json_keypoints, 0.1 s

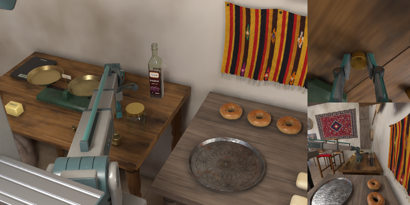R 744 337 16, 0 0 -100, -71 -71 0, 31. Camera -529 -526 1202, 71 37 -60, 43 -90 -5
{"arm": {"points": [744.7, 337.8, 136.5, 762.6, 355.6, 16.4, 726.4, 319.3, 16.5]}}

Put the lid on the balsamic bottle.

{"arm": {"points": [745.7, 337.8, 154.5, 752.6, 344.5, 34.4, 738.4, 330.4, 34.5]}}
